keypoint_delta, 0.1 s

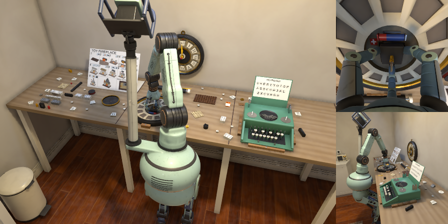R -112 1047 1438, 0 100 1, -70 -1 72, 55, tips 0 -36 147, 31 18 146, -31 18 147. Base. Camera 1858, -1 60 80, 100 2 0

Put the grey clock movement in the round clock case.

R500501500489500511510501490t500505499i495496499m505496499 B500500500
